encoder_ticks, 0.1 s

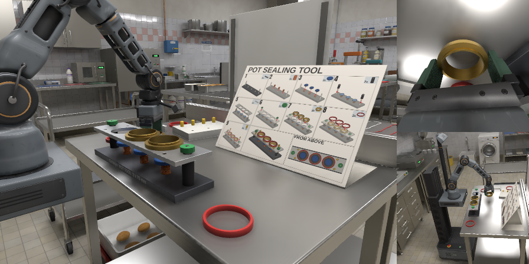R joints -10 27 114 0 40 59, 469 69 37, -1 0 -100, -76 -65 1, 87. Torso joints 519. Base. Camera 24 -754 273, 60 76 -24, 78 -62 -1
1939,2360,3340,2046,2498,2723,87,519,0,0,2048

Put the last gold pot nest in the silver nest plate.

1945,2306,3352,2046,2542,2716,78,519,0,0,2048
